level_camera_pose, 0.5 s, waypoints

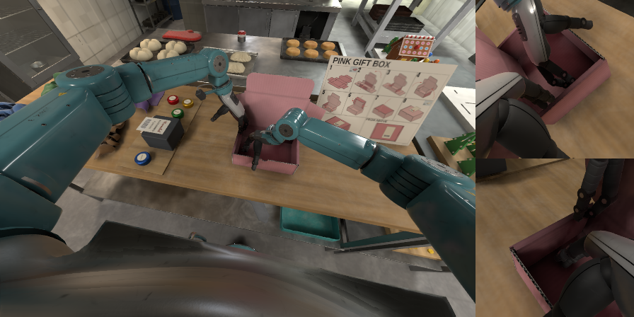R 42 501 338, -33 87 -38, -25 31 92, 96, tips 15 -12 123, 21 104 125, 4 106 126. L -39 440 449, -33 94 7, -92 -33 19, 96, tips 15 12 123, 21 -105 124, 4 -107 125. Base. Camera 542, 0 83 55, 100 0 0
R511625334467587462475531592096t500500500i500500500m500500500 L490610362467594507408467519096t500500500i500500500m500500500 B500500500

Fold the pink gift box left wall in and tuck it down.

R511626334468586462476532592096t501500500i500502499m498502500 L490610362466594507408466519096i501500500m501503501
